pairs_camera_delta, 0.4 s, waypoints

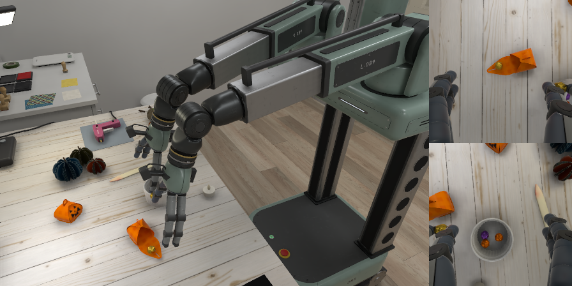R -187 74 854, -36 81 46, -38 -58 72, 126, tips 0 -74 145, 12 74 147, -12 74 147. L -118 170 713, -31 88 36, -38 -46 80, 126, tips 0 74 146, 12 -74 147, -12 -74 147. Camera 623, -1 -84 -55

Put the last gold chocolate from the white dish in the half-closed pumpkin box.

R: position x=+6 y=+60 z=-73 rotation rx=-3.9 ry=-19.1 rz=+1.0 thumb thumb_x=+0 thumb_y=-6 thumb_z=-2 | L: position x=+44 y=+49 z=-50 rotation rx=-5.4 ry=-16.7 rz=+1.2 thumb thumb_x=+0 thumb_y=+6 thumb_z=-3 index index_x=+0 index_y=+0 index_z=+0
